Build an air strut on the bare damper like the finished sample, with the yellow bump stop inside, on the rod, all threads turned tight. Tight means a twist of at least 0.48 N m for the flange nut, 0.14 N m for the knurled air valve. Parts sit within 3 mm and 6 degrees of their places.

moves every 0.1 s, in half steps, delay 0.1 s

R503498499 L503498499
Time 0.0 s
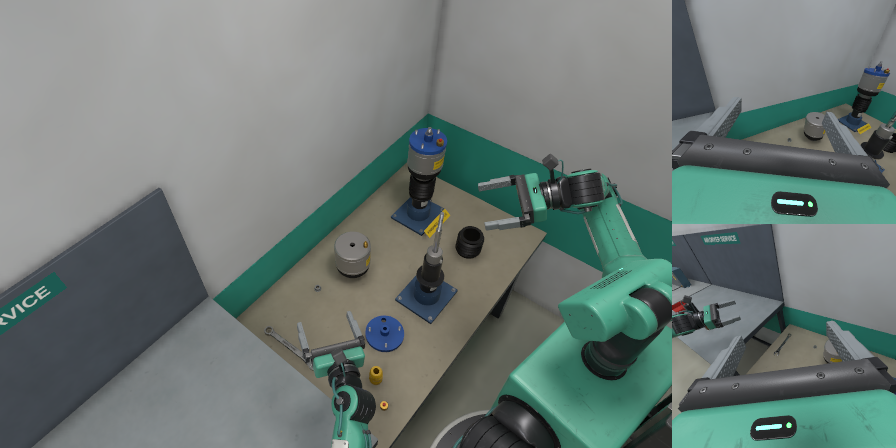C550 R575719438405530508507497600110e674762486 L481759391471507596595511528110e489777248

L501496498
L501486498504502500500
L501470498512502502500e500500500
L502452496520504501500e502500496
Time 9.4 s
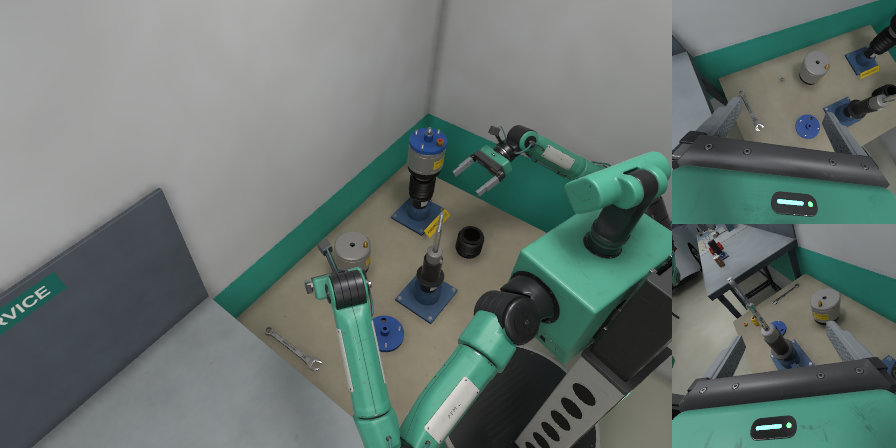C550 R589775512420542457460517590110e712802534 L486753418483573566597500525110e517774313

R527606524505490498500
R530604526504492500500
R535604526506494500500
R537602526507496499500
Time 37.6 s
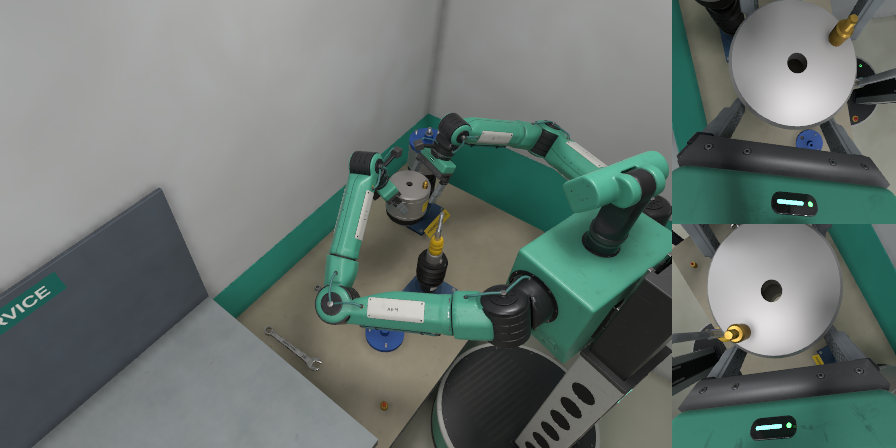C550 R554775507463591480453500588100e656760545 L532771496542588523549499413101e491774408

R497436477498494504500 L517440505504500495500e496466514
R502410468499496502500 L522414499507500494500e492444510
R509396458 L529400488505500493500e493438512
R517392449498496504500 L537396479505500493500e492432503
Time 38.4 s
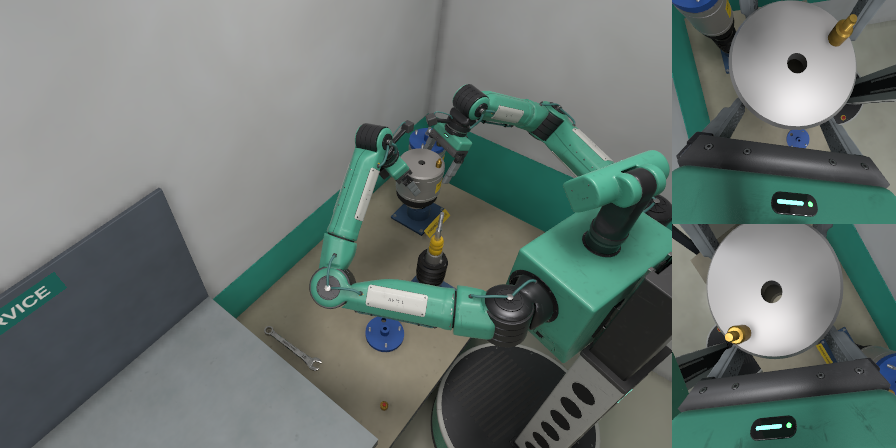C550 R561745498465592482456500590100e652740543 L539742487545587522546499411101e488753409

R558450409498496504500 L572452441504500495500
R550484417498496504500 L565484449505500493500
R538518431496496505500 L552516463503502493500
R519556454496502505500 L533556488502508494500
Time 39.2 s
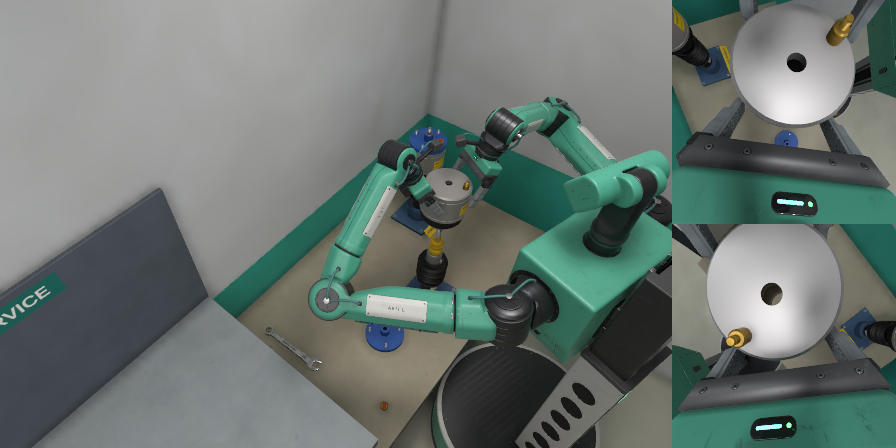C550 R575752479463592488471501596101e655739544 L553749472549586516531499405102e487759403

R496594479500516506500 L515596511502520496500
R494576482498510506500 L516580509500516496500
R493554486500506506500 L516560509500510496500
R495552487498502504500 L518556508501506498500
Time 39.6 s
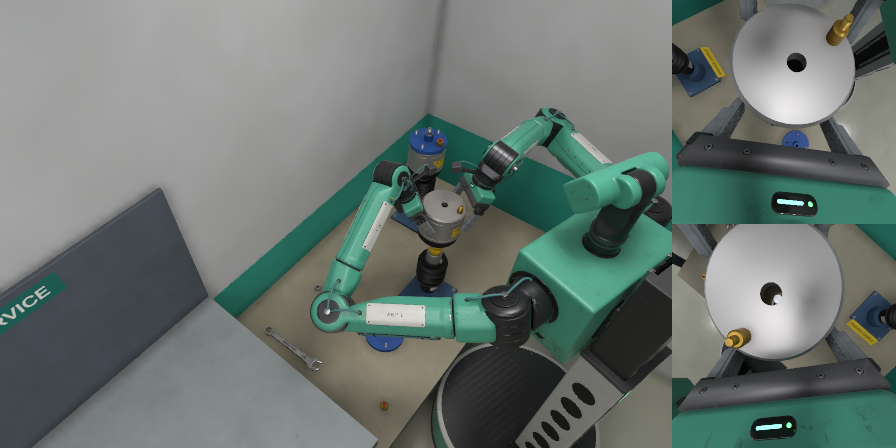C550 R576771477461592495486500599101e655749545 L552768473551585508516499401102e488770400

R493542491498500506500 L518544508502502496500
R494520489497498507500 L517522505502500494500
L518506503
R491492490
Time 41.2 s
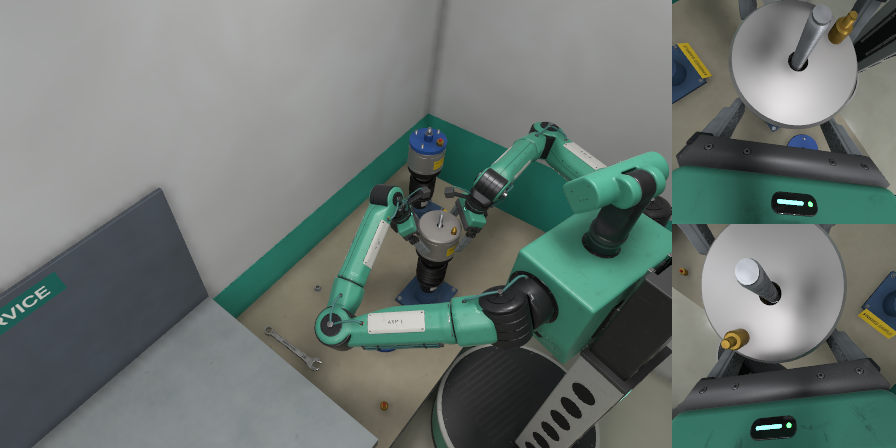C550 R576794476466594496492501600101e656761545 L552791475554584503509498400101e490781395

R488506493 L522512505
hold
hold
R488496493500496506510 L523502503502498494510
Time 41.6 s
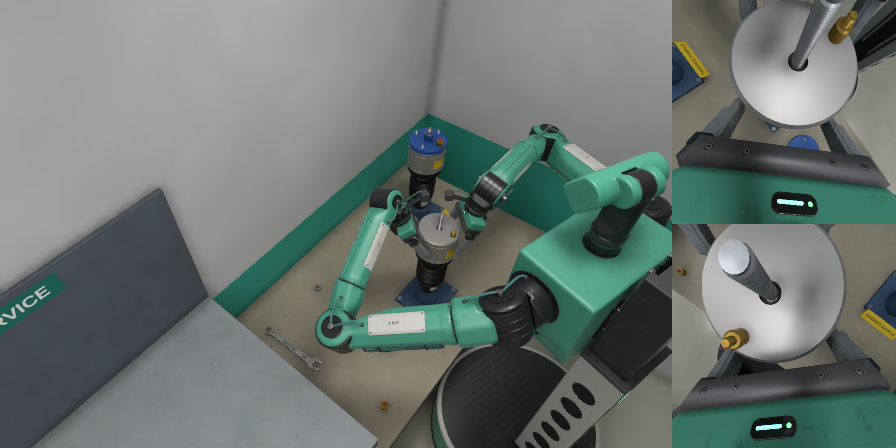C550 R576797476466594496492501600101e656763545 L552794475554584503509498400102e490782394

hold
hold
hold
R510494496 L496494500
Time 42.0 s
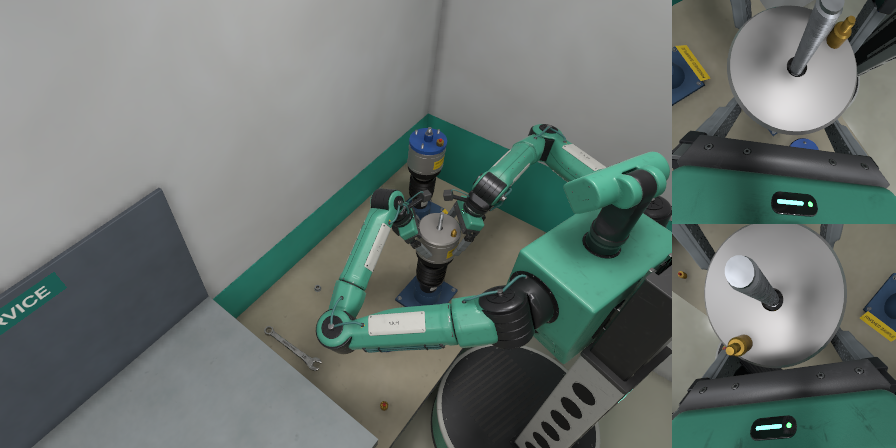C550 R575796476465593497492501600110e655763544 L554794475555583504509498400110e490783394

R529488497 L472484499
R544472499 L456464497
R545454502 L458442496
R536442502499500502500 L471434497499498502500
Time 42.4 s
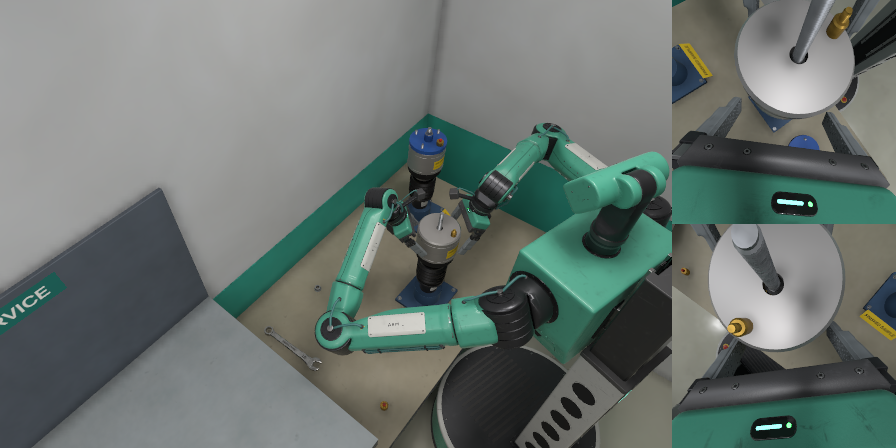C550 R579794476463593496491501600110e659762546 L549791475556583504510498400110e490781392

R525438502498502499500 L481440494499496502500
R525442508500502500500 L488470488498490504500
R532454518504500500500 L490514478495480507500
R549470534509500499500 L492552468492472510460
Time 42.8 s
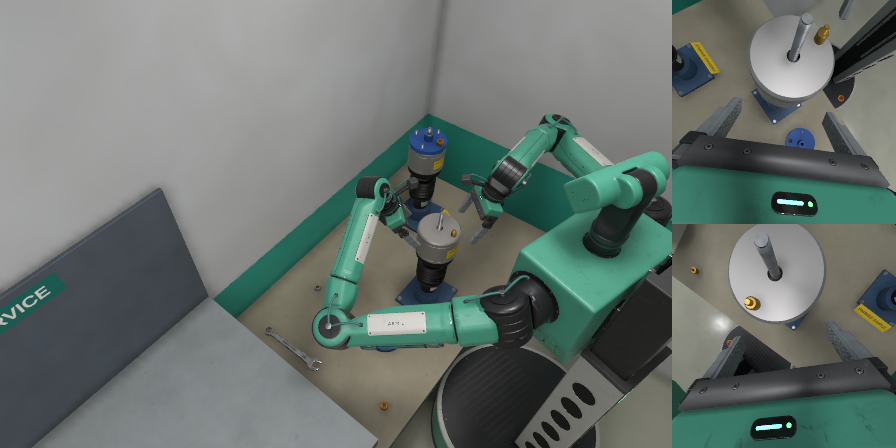C550 R585782477463593495492502600110e663755547 L544780473555583506513498401110e488776392

R563488551512500497500 L490574463492466510460e500500422
R564496555510500496500 L488582460493462510460
R551494543508502497500 L487584460493462510476
R534494527 L486584457492462510500
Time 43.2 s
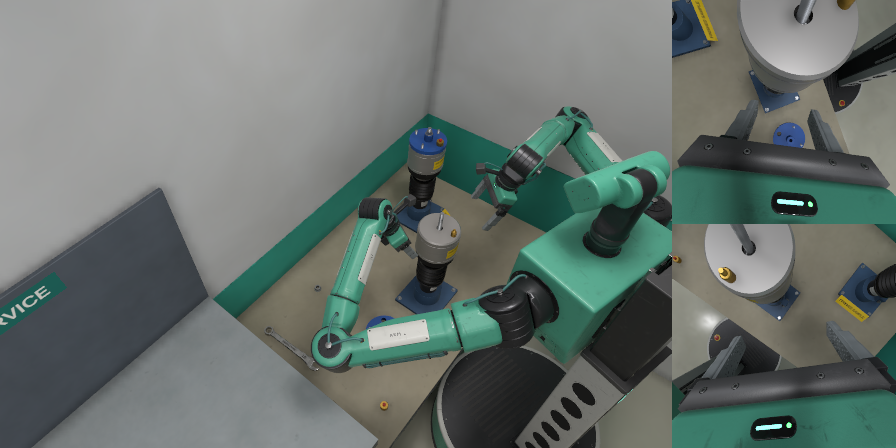C550 R596778486464593502491495599110e676752550 L541794466547587513537494407060e488776376

L483584458492462510500
R504498502501500498500 L483582458494462508500
L483580458494462508500
L484578456494462508500
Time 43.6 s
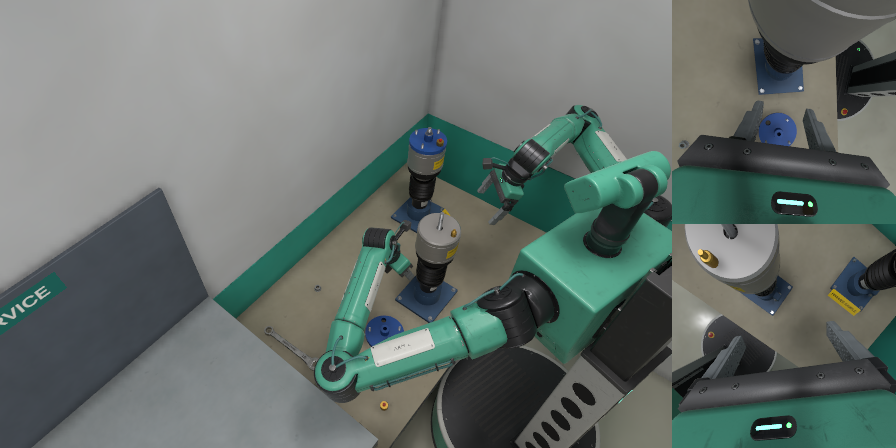C550 R601777490465594504492493599110e681751551 L537812458537591520561493421054e490774359

L484578456494462508500
L481576457494462508500
L481574457494462508500
L481572457494462508500
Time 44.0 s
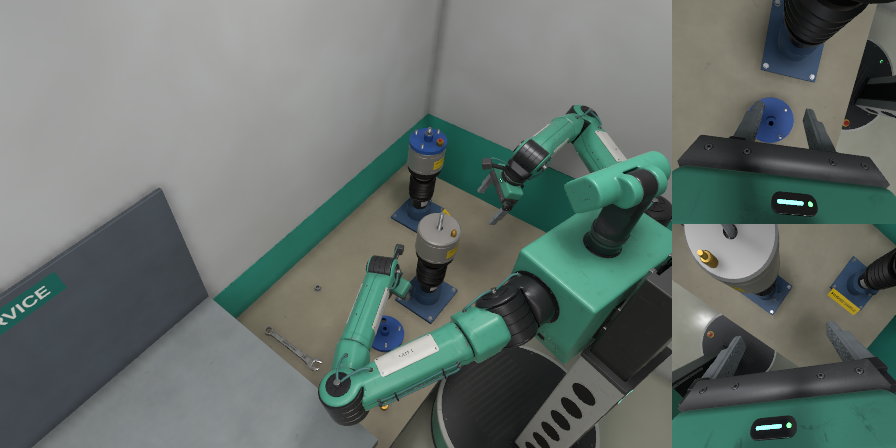C550 R600777490466594504492493599110e681751551 L533827450527593525579493439054e493770347

L479572457494460508500
L479572457494460508500
L479572457494462508500
L481566464495466507500
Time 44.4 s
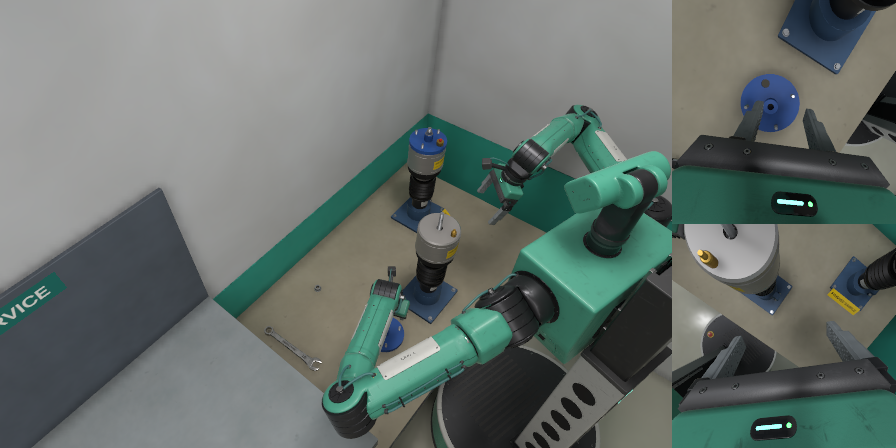C550 R600777490466594504492493599110e681751551 L529843441514595526593496464054e496768340

L485556474495474507500
L491538485498482506500
L496518494
L501502498
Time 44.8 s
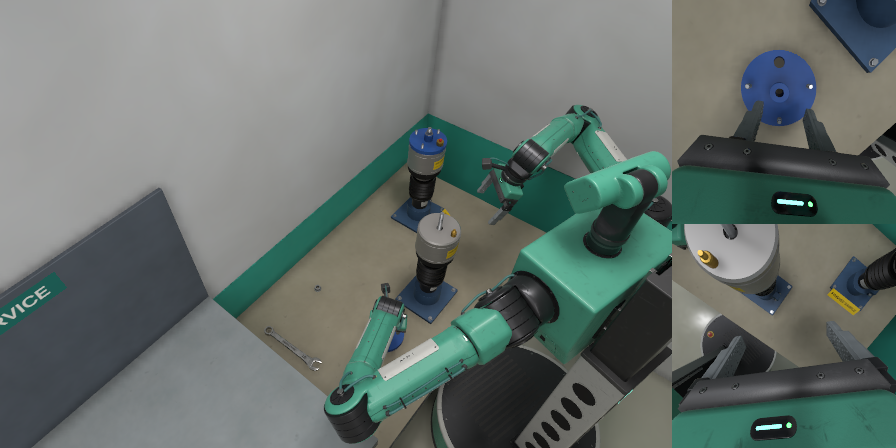C550 R600777490466594504492493599110e681751551 L524857434503597525599500487054e497770339

hold
hold
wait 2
L500498500
hold
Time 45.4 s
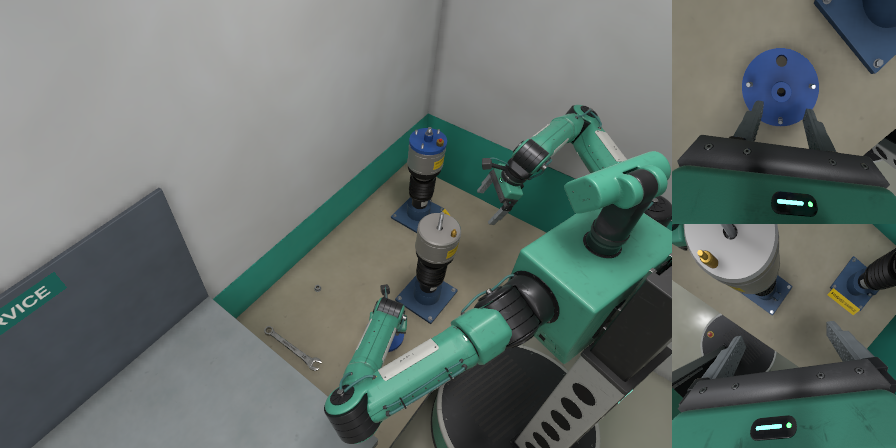C550 R600777490466594504492493599110e681751551 L524858434503597525599500487054e497770339

hold
hold
L498516514
L495536528e497540529
R502500501 L498548532
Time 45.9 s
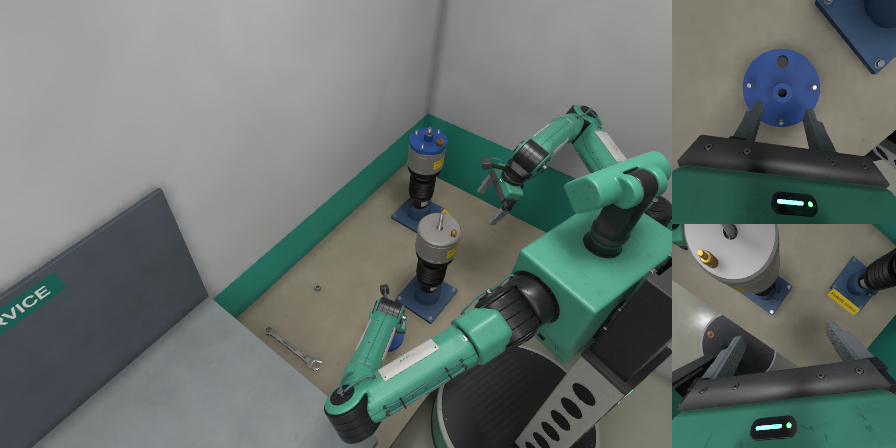C550 R600777490466594504492493599110e681751551 L524859435503597525599500488054e497772340

L503544525
L508528512
L505508504500500500500
hold
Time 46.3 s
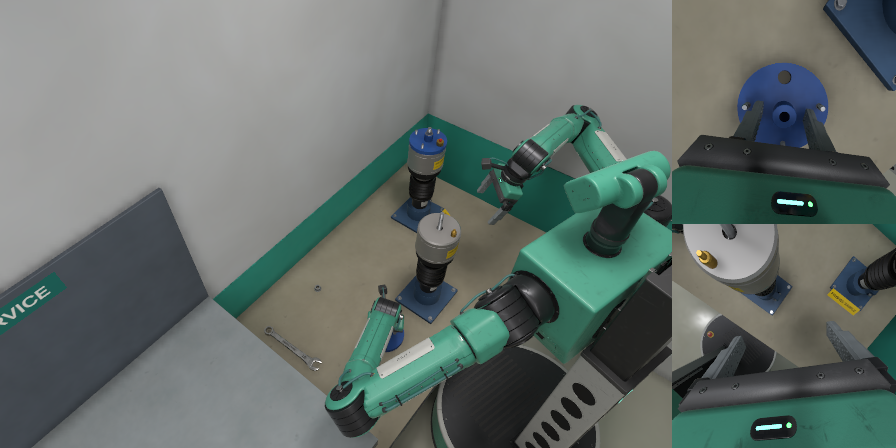C550 R600778490466594504492493599110e681751551 L523868440503597525599500487054e497780345

L500498500500500500464
hold
hold
hold
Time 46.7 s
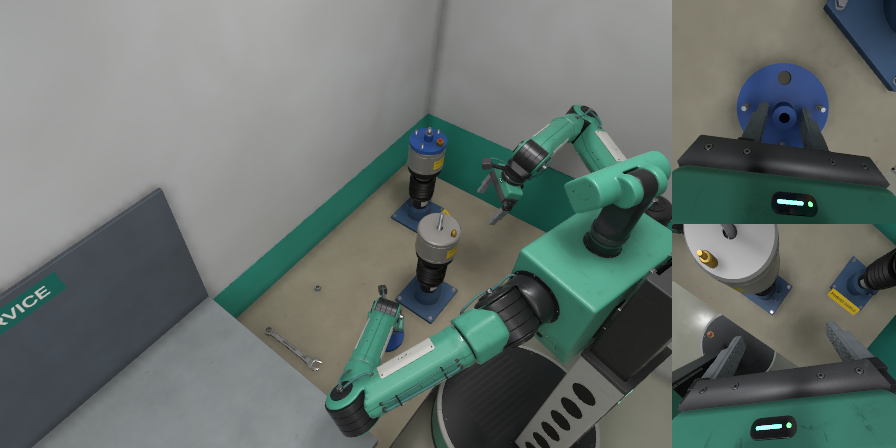C550 R600777490466594504492493599110e681751551 L523868441503597525599500487031e497780345

hold
hold
L501470498
L500442504500502500500
L497420523500512500500
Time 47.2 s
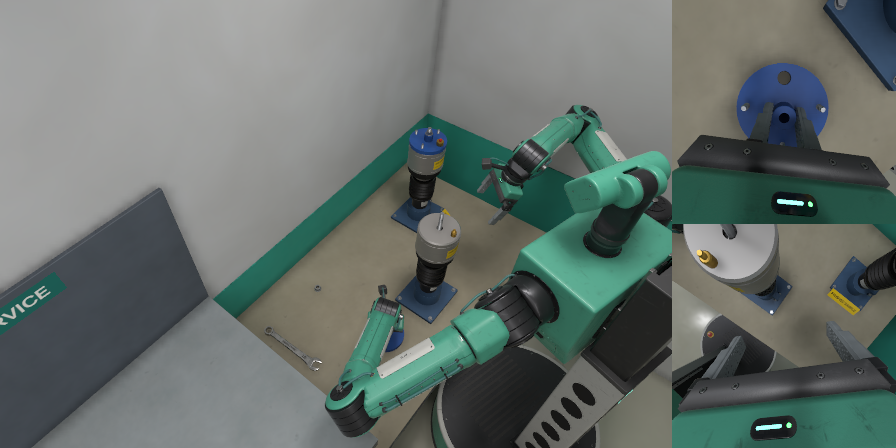C550 R600778490466594504492493599110e681751551 L523867440503597525599500487029e497779345

L495410543500522500500
L493406558502532501500
L494406565502536501500
L494410565500538500500
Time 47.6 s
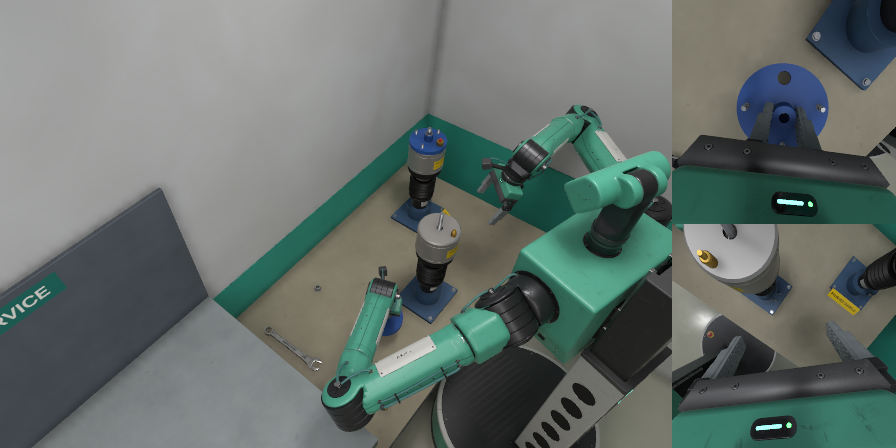C550 R600777490466594504492493599110e681751551 L522849448507597524596500473029e494776348

L497410564500538500500
L498414562502538501500
L501416559502538501500
L502420557500538500500
